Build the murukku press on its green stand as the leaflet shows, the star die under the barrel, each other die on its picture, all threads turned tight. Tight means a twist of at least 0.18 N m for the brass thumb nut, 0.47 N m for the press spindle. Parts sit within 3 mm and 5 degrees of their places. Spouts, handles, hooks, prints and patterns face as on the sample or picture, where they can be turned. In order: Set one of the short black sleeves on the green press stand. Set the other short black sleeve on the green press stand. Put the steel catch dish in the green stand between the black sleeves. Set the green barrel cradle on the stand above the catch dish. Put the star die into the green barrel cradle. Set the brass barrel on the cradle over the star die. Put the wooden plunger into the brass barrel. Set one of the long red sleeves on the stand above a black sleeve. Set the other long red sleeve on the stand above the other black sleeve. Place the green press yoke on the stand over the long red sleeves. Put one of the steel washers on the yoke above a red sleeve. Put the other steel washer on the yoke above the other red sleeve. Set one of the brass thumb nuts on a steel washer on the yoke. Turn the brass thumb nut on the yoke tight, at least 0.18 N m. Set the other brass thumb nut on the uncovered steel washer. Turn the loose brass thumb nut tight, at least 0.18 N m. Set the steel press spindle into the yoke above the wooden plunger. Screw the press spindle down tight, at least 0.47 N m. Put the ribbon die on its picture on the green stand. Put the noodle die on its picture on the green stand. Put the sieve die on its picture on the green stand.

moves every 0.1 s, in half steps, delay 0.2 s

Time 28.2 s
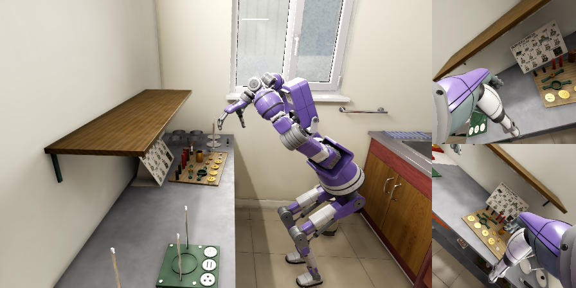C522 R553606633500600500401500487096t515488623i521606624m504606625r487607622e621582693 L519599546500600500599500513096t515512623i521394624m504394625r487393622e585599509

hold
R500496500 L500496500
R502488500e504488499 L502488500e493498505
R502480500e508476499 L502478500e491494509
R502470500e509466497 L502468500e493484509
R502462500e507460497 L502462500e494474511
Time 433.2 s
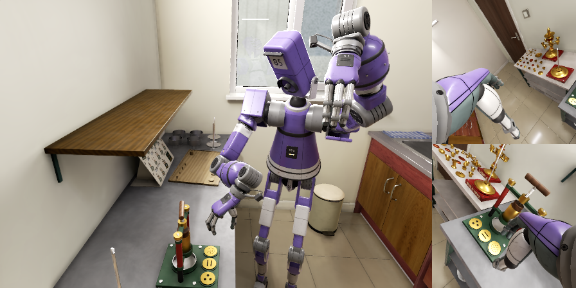C522 R507665441499600500405499468059t515509624i524583625m506584625r490540566e508641517 L567542396500600500539500592096t515512623i521394624m504394625r487393622e619550443

hold
hold
hold
hold
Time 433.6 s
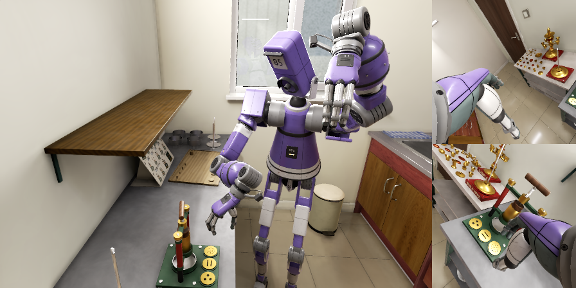C522 R507665441499600500405499468059t515509624i524583625m506584625r490540566e508641517 L567542396500600500539500592096t515512623i521394624m504394625r487393622e619550443

done
